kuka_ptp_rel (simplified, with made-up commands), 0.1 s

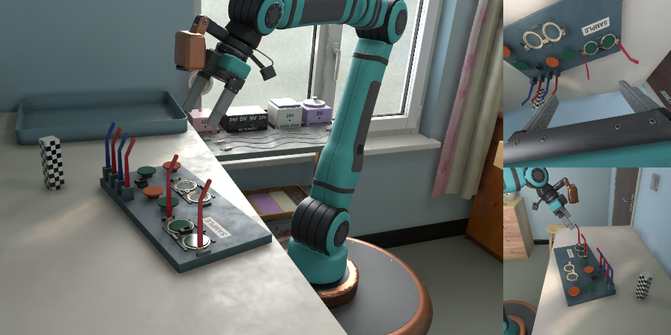R joints -39 -25 113 -11 61 25, 437 253 242, 49 18 -85, -29 96 4, 110. Camera 545 1182 539, -21 -89 -40, -98 21 4

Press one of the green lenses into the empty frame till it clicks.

PTP_REL {A1 3.98, A2 -0.66, A3 1.19, A4 3.45, A5 -3.37, A6 -6.55}
